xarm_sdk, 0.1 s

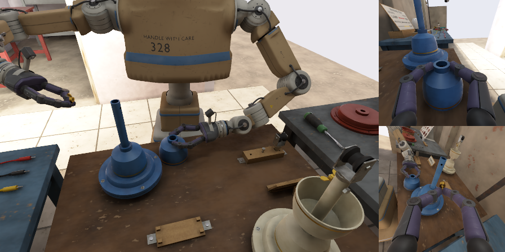R 419 -276 983, 30 89 -33, 93 -20 31, 0, tips 0 -6 146, 0 7 146. L 345 -16 796, 21 -98 -6, -98 -21 0, 29, tips 0 23 146, 0 -23 146. Base. Camera 889 9 1263, -79 3 -61, 4 100 1
right.set_servo_cartesian([418.8, -276.2, 983.2, 136.8, -63.1, 117.7])
right.set_gripper_position(0)
right.move_thumb(0.0, -6.3, 145.6)
right.move_index(0.0, 7.2, 146.3)
left.set_servo_cartesian([345.4, -16.5, 796.3, 176.7, -86.8, -74.4])
left.set_gripper_position(194)
left.move_thumb(0.0, 22.6, 145.6)
left.move_index(0.0, -22.9, 146.1)
base.move(0.0, 0.0, 0.0)

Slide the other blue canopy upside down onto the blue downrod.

right.set_servo_cartesian([418.6, -276.1, 983.3, 136.8, -63.1, 117.7])
right.move_thumb(0.0, 3.5, 141.1)
right.move_index(0.0, -9.0, 138.2)
left.set_gripper_position(87)
left.move_thumb(0.0, -0.7, 136.0)
left.move_index(0.0, 9.9, 130.7)
